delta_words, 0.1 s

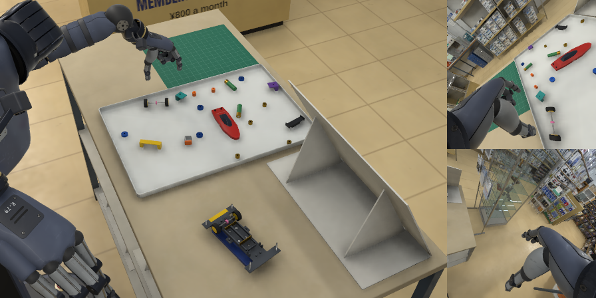R -190 542 341, 0 100 0, 90 0 -43, 96, tips 15 -12 123, 21 106 124, 4 106 125, -13 107 122, -28 104 102. L -173 911 1254, 0 100 0, -88 0 -47, 58, tips 15 3 124, 15 -96 125, 6 -44 74, -10 -40 66, -22 -40 59. Base. Camera 1010, 0 70 71, 100 0 0

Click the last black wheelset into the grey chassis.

R right 0t500500500 L left 16 down 25 near 26 cw 14 open 1t500500500i500500500r500500500l500500499 B500500500
